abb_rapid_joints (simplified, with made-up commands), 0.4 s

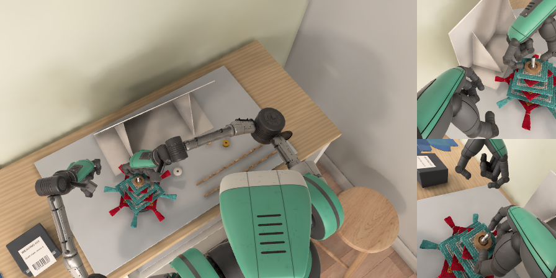R joints 101 14 -77 99 69 -69 57, 472 165 957, -14 21 -97, 82 57 0, 24, tips 17 20 106, 17 73 108, 6 45 63, -10 43 56, -22 42 51. L joints 64 55 -19 93 93 -97 -12, 526 284 982, -19 -18 -97, -71 70 1, 27, tips 16 -18 107, 16 -76 108, 6 -43 74, -10 -40 66, -22 -39 60. Torso joints 167. Base. Camera -45 374 2261, 35 -33 -88, -57 -82 8
T_ROB_R: MoveAbsJ [100.9,13.9,-77.2,99.1,68.9,-69.0,56.8], v10, fine, tool0;
T_ROB_R: g_MoveTo 23.7;
T_ROB_R: Set_thumb [16.5,20.0,106.1];
T_ROB_R: Set_index [16.5,72.7,107.9];
T_ROB_R: Set_middle [6.2,44.6,63.2];
T_ROB_R: Set_ring [-9.9,42.8,55.9];
T_ROB_R: Set_little [-22.0,41.8,51.2];
T_ROB_L: MoveAbsJ [63.8,54.5,-18.8,93.0,93.1,-96.5,-12.4], v10, fine, tool0;
T_ROB_L: g_MoveTo 26.7;
T_ROB_L: Set_thumb [15.9,-18.0,106.7];
T_ROB_L: Set_index [16.1,-76.0,108.0];
T_ROB_L: Set_middle [6.1,-43.4,74.2];
T_ROB_L: Set_ring [-9.7,-40.2,65.9];
T_ROB_L: Set_little [-21.6,-39.1,59.6];
Set_torso [167.0];
Set_base [0.0,0.0,0.0];

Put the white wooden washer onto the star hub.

T_ROB_R: MoveAbsJ [102.8,18.2,-73.9,100.2,73.4,-71.7,53.5], v150, fine, tool0;
T_ROB_R: g_MoveTo 24.9;
T_ROB_R: Set_thumb [16.4,19.4,106.2];
T_ROB_R: Set_index [16.5,73.7,107.9];
T_ROB_R: Set_middle [6.2,43.6,73.8];
T_ROB_R: Set_ring [-9.9,38.6,62.5];
T_ROB_R: Set_little [-21.2,39.5,58.2];
T_ROB_L: MoveAbsJ [63.7,54.5,-18.9,93.0,93.0,-96.4,-12.4], v10, fine, tool0;
T_ROB_L: g_MoveTo 26.6;
T_ROB_L: Set_thumb [16.6,-17.4,106.7];
T_ROB_L: Set_index [16.0,-76.1,108.0];
T_ROB_L: Set_middle [6.2,-43.4,74.3];
T_ROB_L: Set_ring [-9.7,-39.5,65.8];
T_ROB_L: Set_little [-21.5,-39.1,59.6];
Set_base [-0.2,-0.1,0.0];
